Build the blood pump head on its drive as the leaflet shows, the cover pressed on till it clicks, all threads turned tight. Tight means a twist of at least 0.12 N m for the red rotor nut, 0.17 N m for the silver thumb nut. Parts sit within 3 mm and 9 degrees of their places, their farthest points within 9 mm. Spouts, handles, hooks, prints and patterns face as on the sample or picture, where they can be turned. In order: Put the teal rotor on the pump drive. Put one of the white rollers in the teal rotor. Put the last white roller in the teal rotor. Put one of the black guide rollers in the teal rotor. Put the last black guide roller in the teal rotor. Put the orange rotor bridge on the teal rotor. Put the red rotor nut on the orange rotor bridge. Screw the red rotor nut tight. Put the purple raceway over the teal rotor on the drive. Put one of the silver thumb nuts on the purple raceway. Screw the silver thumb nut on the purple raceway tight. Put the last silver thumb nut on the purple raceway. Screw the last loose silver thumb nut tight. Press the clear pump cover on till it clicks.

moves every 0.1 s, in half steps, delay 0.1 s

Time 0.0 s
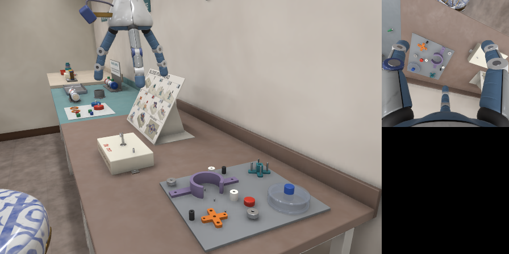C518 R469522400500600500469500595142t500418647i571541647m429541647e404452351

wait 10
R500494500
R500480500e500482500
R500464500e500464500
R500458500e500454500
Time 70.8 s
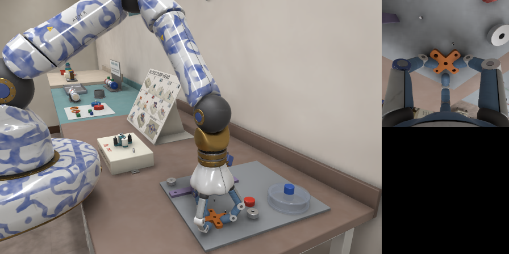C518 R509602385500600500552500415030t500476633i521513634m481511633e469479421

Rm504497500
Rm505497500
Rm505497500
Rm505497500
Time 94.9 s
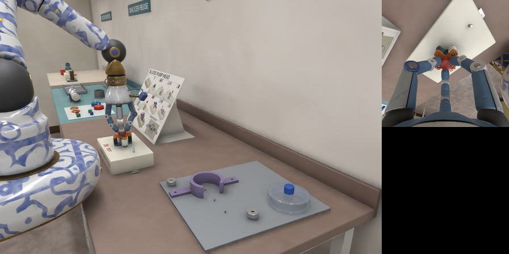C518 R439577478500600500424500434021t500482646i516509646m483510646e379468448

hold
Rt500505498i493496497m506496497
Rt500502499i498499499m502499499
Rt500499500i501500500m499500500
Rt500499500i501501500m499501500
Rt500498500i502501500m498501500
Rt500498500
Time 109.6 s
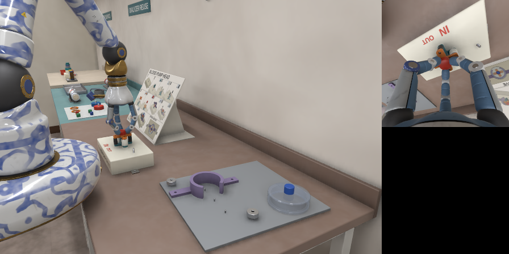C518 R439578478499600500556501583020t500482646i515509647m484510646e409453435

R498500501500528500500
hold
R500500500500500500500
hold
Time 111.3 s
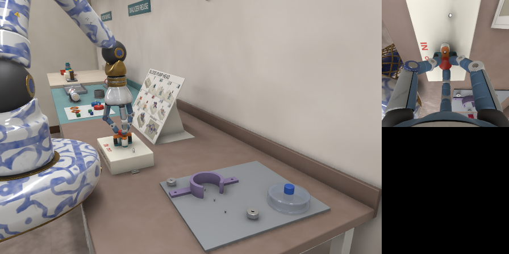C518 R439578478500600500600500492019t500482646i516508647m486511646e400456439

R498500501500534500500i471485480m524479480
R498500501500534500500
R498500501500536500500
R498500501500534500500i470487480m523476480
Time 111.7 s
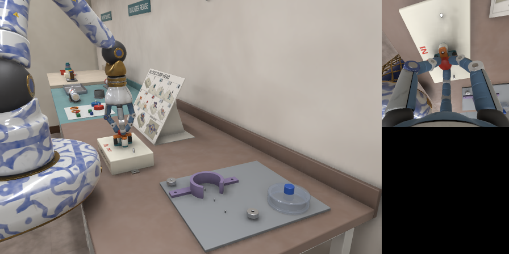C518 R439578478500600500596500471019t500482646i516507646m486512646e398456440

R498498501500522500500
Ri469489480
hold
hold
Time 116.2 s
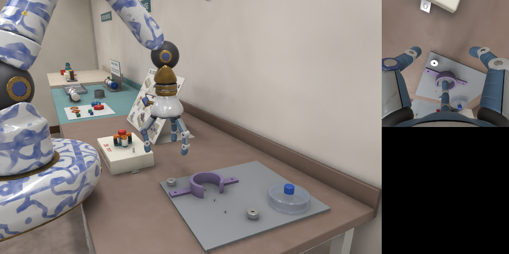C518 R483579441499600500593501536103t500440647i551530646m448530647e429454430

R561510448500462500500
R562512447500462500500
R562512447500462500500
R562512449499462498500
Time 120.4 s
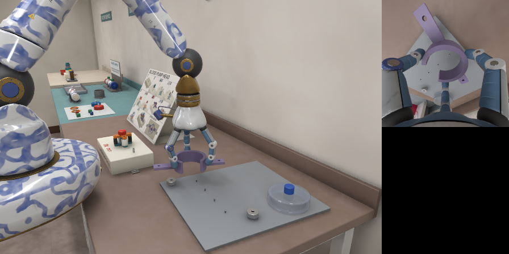C518 R495582430501600500580499560085t500448647i543525647m457525647e443458426

R435474552498536501500
R436474554500536500500
R435474552501538502500
R435474552501538502500e438486508
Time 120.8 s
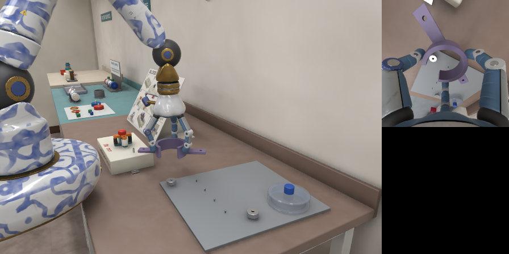C518 R481577442501600500593499536085t500448647i543525647m457525647e430454429

R438474553500538500500
R434474555500538500500
R435474552501538502500
R436474554501538502500
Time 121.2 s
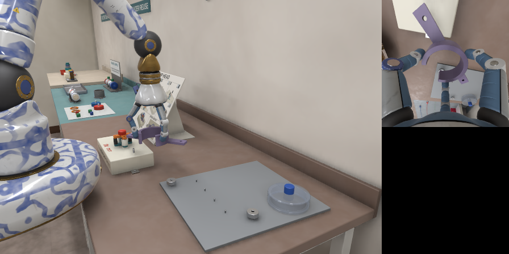C518 R468571453500600500600500510085t500448647i543525647m457525647e417451429

R438474553500536500500
R438474553500536500500
R436474554501538502500
R433476553501538502500
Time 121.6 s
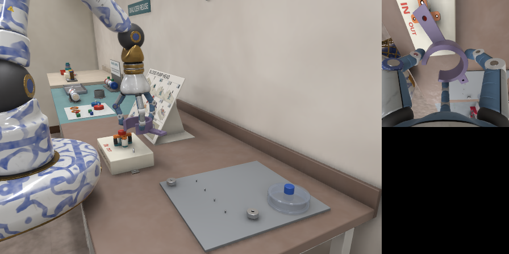C518 R454566464500600500598500483085t500448647i543525647m457525647e407449428

R435478552500538500500
R440496550500538500500e458510515
R452524541500538500500i486491498e462520536
R469544527503530501500e477524542
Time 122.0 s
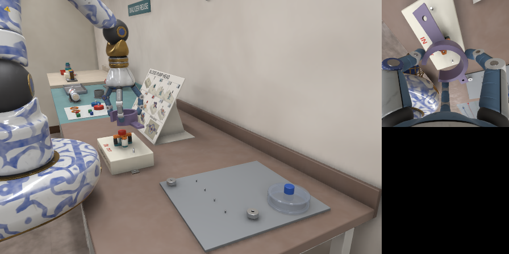C518 R441564475500600499590500456085t500448647i543525647m457525647e399450428

R486550512503518501500e493522538
R498536501
R502518499
hold
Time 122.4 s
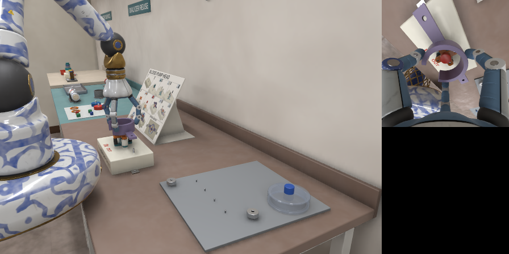C518 R439573478500600500584500446085t500448647i544525647m457525647e396454436

R499498498500500500500
hold
hold
R502514499
R504528498500502500500
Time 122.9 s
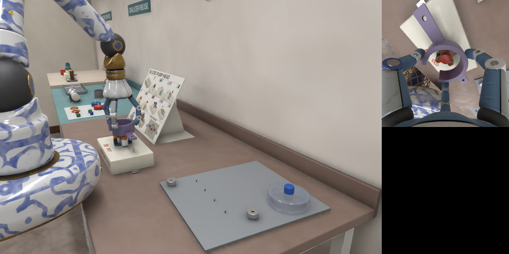C518 R438573478500600500584500446085t500448647i544525647m457525647e396454437

R502532499
R500526500
R499516498
hold
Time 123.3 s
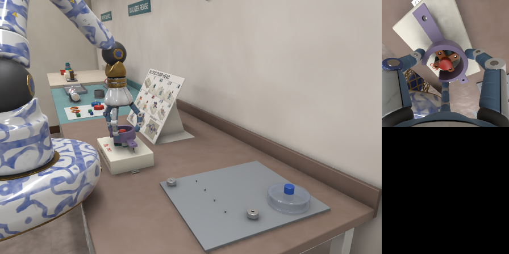C518 R439579478500600500584500446085t500448647i544525647m457525647e397457441

hold
hold
R501500502
R501502502500498500500
R503504501
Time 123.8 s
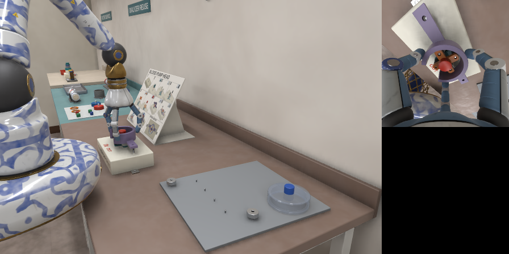C518 R439580478500600500584500446085t500448647i544525647m457525647e397457441

R502504499
R500506500
R499506498
R500504500
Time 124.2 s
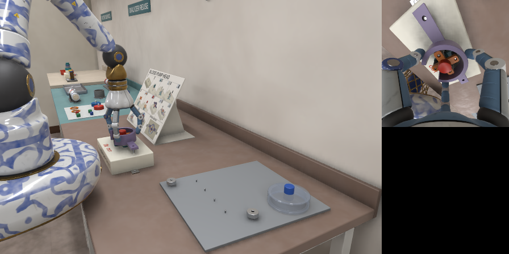C518 R439581478500600500584500446085t500448647i544525647m457525647e398458442

R500504500
hold
hold
hold
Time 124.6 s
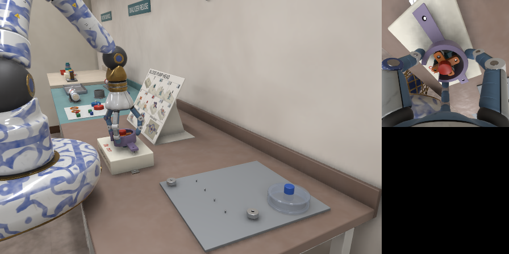C518 R439582478500600500584500446085t500448647i544525647m457525647e398458443

R500508500
R500518500
R500514500
R502506499t500508499i489494498m511494498
Rt500503500i496498500m504498500
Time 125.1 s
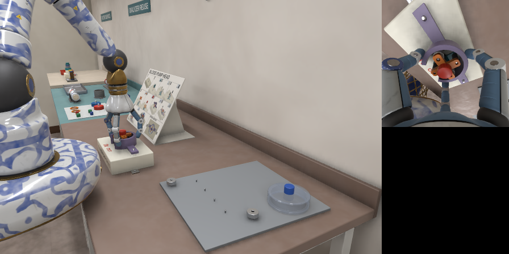C518 R439585478500600500584500446085t500448647i544525647m457525647e398460445

R500500500t500499500i501500500m499500500
Rt500499500i501501500m499501500
Rt500498500i502501500m498501500
Rt500498500i502501500m498501500
Rt500496500i504502500m495503500
Rt500497500m496502500
hold
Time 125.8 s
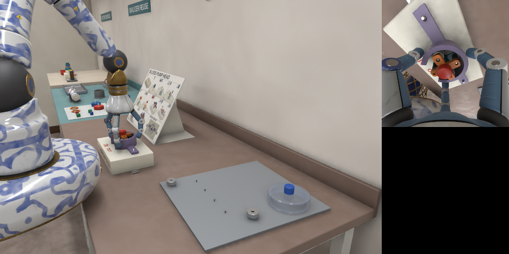C518 R439585478500600500584500446092t500445647i547527647m454527647e399460445

Ri501501500
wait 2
R500474500t500507500i495497500m505497500
R501450497t500512500i490495500m509495500
R504440491500494500500i490494500m510494500
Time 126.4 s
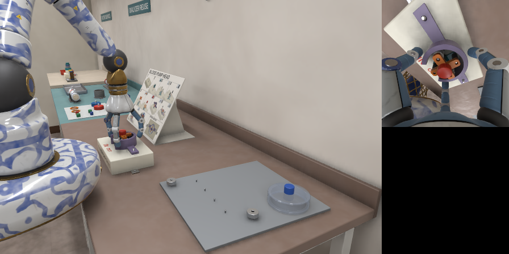C518 R439583478500600500584500446096t500444647i549528647m452528647e398459443

R512446485500486500500t500509500i490494500m510494500
R525462475500474500500t500511500i490494500m510494500
R531484465498466501500t500512500i489494500m511494500
R536500461498462501500t500512500i489494500m511494500
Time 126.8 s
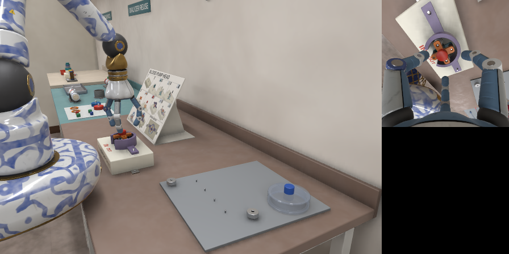C518 R442572475500600501589500455068t500458647i536521647m463521647e399453434

R536508461500460500500t500511500i490494500m511494500
R537510458499460498500t500506499i492496498m508496498
R537512458499460498500t500502500i498499500m502499500
R535512459500460500500t500503499i496498499m504498499
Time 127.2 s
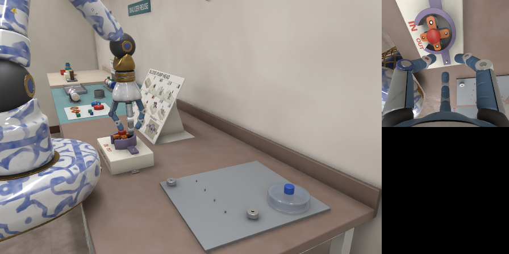C518 R449573466500600500598500482041t500471647i525514647m476514647e406451431

R536512461500460500500t500511496i488493495m512493495
R536512461500460500500t500502499i498499499m502499499
R536512461500462500500t500507498i491495497m509495497e527504499
R535514459500462500500t500495502i506503503m494503503e529504498
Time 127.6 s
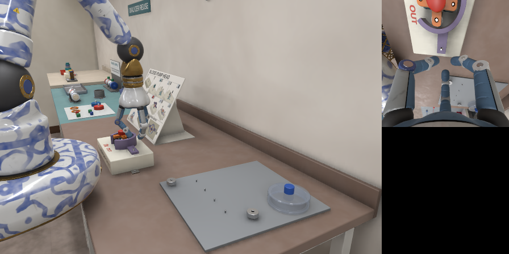C518 R456576458500600500599500511024t500478644i517510643m483510644e413450429

R535514459499460498500t500496502
R538512460499460498500
R538512460498460501500
R536512461500462500500
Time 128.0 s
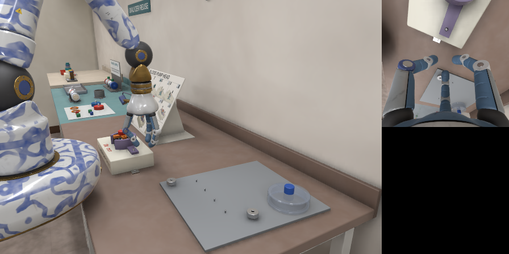C518 R464579449500600500592500539034t500474646i522512646m479512646e420451428

R536512461500460500500
R535512459500460500500
R536514461500460500500
R536514461499460498500
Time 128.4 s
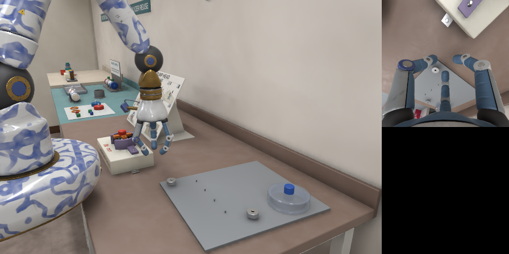C518 R471581441499600500577500564036t500473646i522513646m478513646e428452426

R535512459499460498500
R535514459500460500500
R534516462500462500500
R527522470500466500500
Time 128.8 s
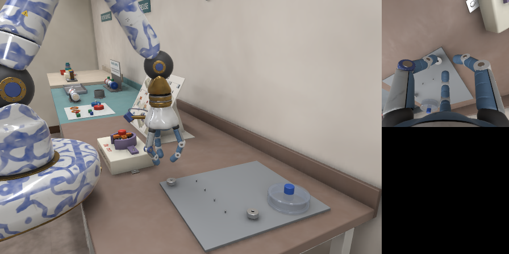C518 R479584433500600500556500583036t500473646i522513646m478513646e436453422

R520524478500474500500
R510516488500484500500
R503506496
hold
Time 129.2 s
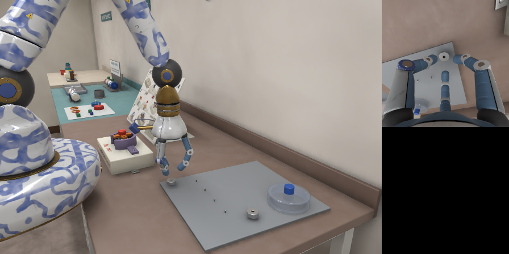C518 R483589428499600500539500592036t500473646i522513646m478513646e443456420

hold
R502502499499488498500
R501504497499474498500
R501506497500466500500
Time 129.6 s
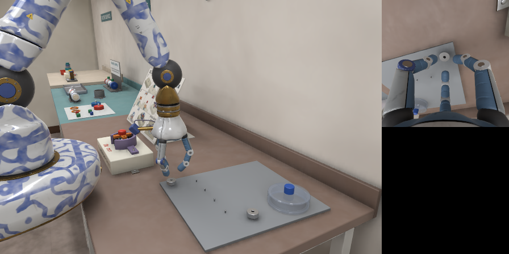C518 R483589428500600500535500594036t500473646i522513646m478513646e443456420

R502506499500466500500
R502506499500466500500
R500506500500466500500
R500508500500472500500
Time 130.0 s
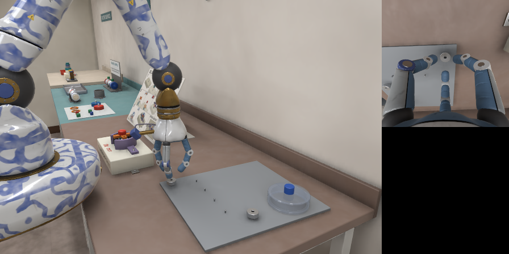C518 R484590427500600500511500599036t500473646i522513646m478513646e445456418

R500510500500480500500
R500518500
R499526498
R500528500
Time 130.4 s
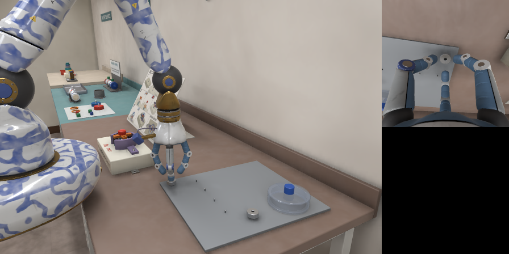C518 R484593427500600500496500600036t500473646i522513646m478513646e447458418

R500522500500500500500
R500512500
hold
hold
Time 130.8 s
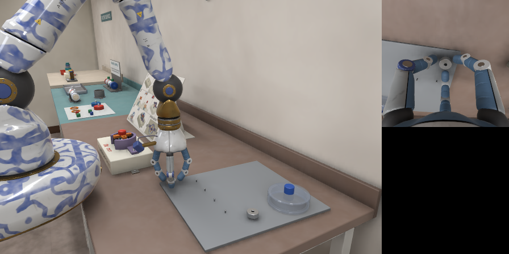C518 R484597427500600500496500600036t500473646i522513646m478513646e451461419

hold
R500498500
R497498499t500502500i498499500m502499500
R497498499t500505500i496498500m504498500
hold
Rt500505500i496498500m504498500
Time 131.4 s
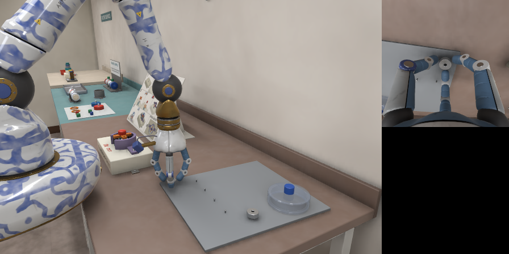C518 R483597427500600500496500600031t500476646i520512646m480512646e451460419

Rt500505500i496498500m504498500
Rt500505500i496498500m504498500
Rt500505500i496498500m504497500
Rt500501499i498499499m502498499
Rt500504498i494496497m506496497
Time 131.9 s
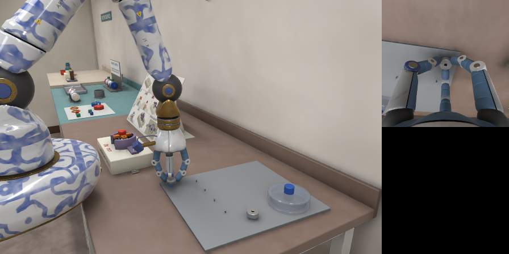C518 R483597427500600500496500600022t500481647i517510647m483510647e451460419

Rt500507496i490494494m510494494
R500498500i491494495
R500486500i491495496
R499472503500498500500m509495496e475484500
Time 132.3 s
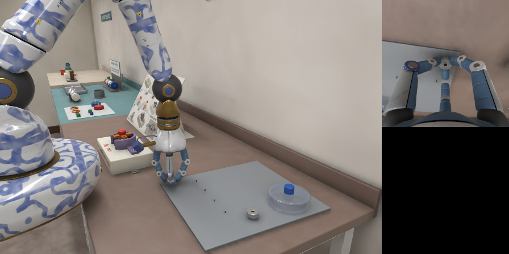C518 R483597427500600500496500600020t500482646i516509646m484509646e451460419

R487456518500490500500e458474502
R472450537500482500500e446470504
R458456554500472500500e445472507
R450464567500466500500
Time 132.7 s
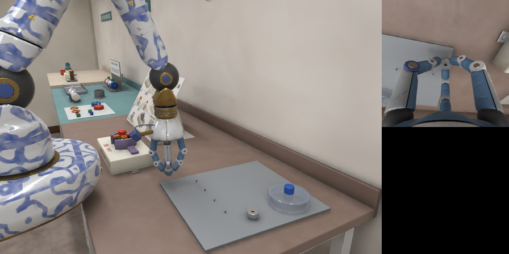C518 R481589431500600500489500599020t500482646i516509646m484509646e443455419

R444470575500464500500
R443472577501462502500
R443472577501462502500
R443472577500462500500
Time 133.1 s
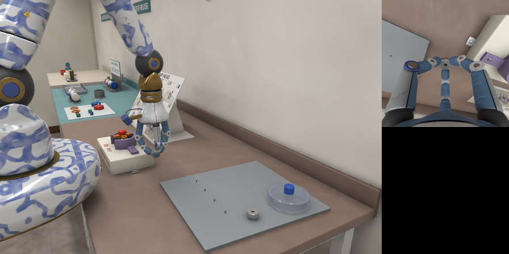C518 R470582446501600500464500593020t500482646i516509646m484509646e432451421

R444472575500464500500
R443472575501464502500
R443472577501464502500
R443472577501462502500
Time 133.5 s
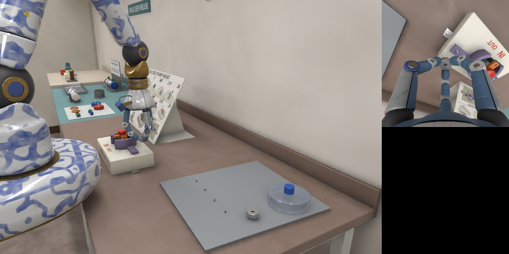C518 R458576462501600500440500580020t500482646i516509646m484509646e425450423

R443470577501462502500
R443472575500462500500
R444472575500464500500e478506523
R444474575501464502500
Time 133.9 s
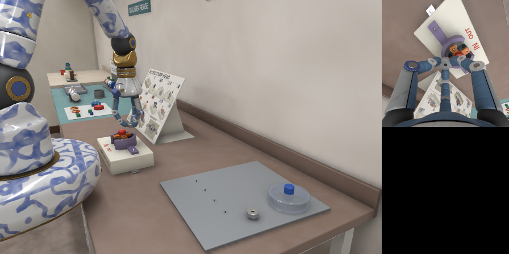C518 R446570478500600500421501561020t500482646i516509646m484509646e421450426

R443484577501464502500
R446502574501464502500
R462538552502464499500
R480566526502468499500
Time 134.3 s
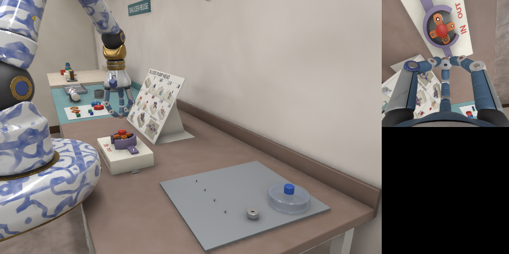C518 R434567494500600499408500538020t500482646i516509646m484509646e418453433

R493570508501480502500
R499552503501486502500
R500528500503460501500
R499508498502426499500
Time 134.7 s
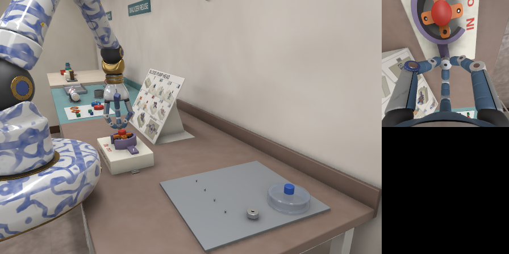C518 R431580498500600499402500522020t500482646i516509646m484509646e421460442

R503500496500406500500
R502500499500404500500e524502494
R500500500500402500500
R499500498500402500500
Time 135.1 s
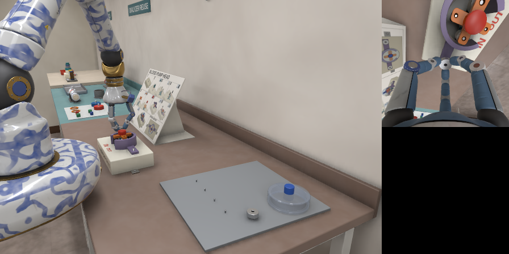C518 R432581498500600500407500462020t500482646i516509646m484509646e426460441

R502500499501402502500
R502500499501404502500
R500500500500402500500
R499500498500410500500e542514489
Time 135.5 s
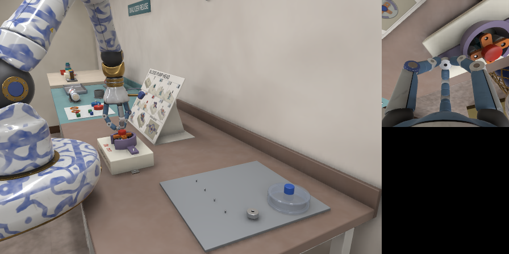C518 R432581498500600500454500411020t500482646i516509646m484509646e433462439

R500498500500444500500
R502498499500478500500
hold
hold
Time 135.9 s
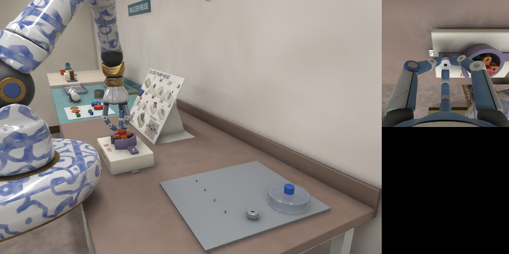C518 R432581498500600500496500400020t500482646i516509646m484509646e438463438

R501504502e510506502
R500506504e515510503
R500506504e515510503
R501506502e513508502
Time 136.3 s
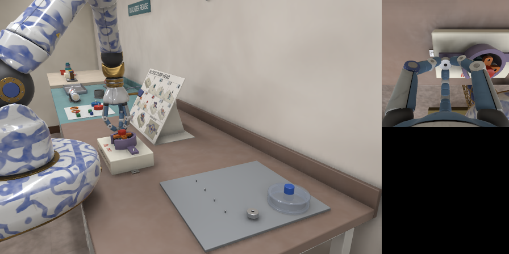C518 R432582498500600500496500400020t500482646i516509646m484509646e440465438

R500506500e512508501
R499504498e511506499
R499504498e511508499
R500506500e512508501
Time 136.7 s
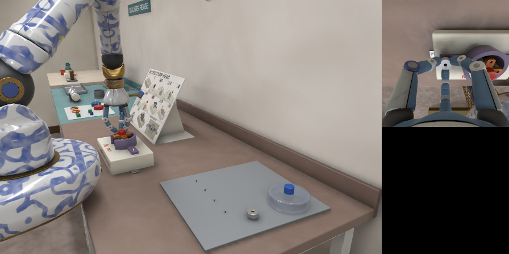C518 R432583498500600500496500400020t500482646i516509646m484509646e442466438

R500508500
R500506500
Ri491494495
hold
